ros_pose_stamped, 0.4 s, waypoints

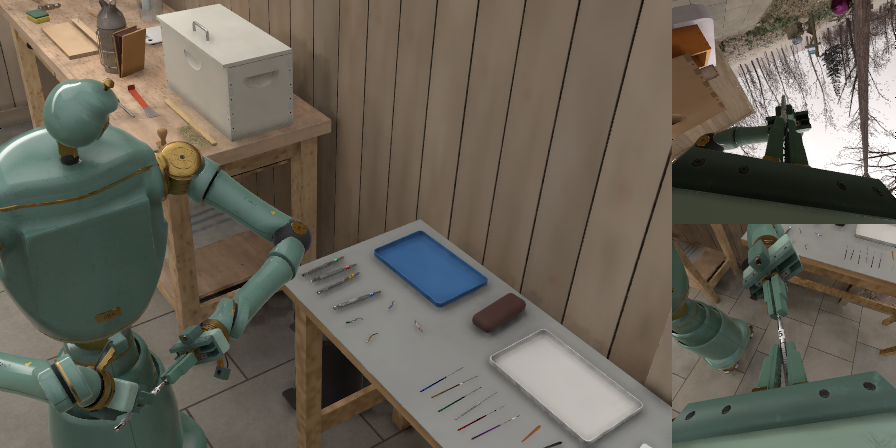R 588 -73 241, -23 64 -74, 85 50 18, 9. L 553 -7 225, 50 -86 9, 70 46 55, 4. Camera 1563 -346 1291, -67 47 -57, 56 83 2
right_pose: {position: {x: 0.5884, y: -0.0729, z: 0.2409}, orientation: {x: -0.432, y: -0.825, z: -0.247, w: 0.267}}
right_gripper: {position: 0.0093}
left_pose: {position: {x: 0.5526, y: -0.0070, z: 0.2253}, orientation: {x: 0.490, y: 0.462, z: -0.169, w: 0.720}}
left_gripper: {position: 0.0038}

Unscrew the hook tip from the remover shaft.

right_pose: {position: {x: 0.5883, y: -0.0731, z: 0.2409}, orientation: {x: -0.432, y: -0.825, z: -0.247, w: 0.267}}
right_gripper: {position: 0.0000}
left_pose: {position: {x: 0.5514, y: -0.0068, z: 0.2254}, orientation: {x: 0.247, y: 0.628, z: -0.458, w: 0.579}}
left_gripper: {position: 0.0002}
